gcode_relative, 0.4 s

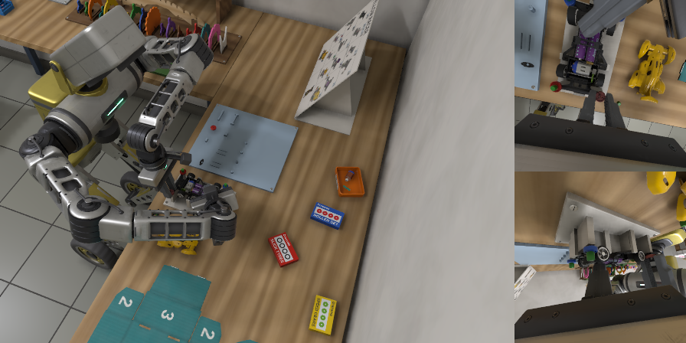R 455 -90 72, -55 64 -54, -71 -70 -10, 0. L 359 -134 63, 20 1 -98, 8 -100 0, 17. Base. Camera 784 -617 1034, -20 54 -82, 91 41 5

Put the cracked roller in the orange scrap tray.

T2 G91 G1 X0.8 Y-0.2 Z20.7 A0.0 B0.0 C0.0 S0.0
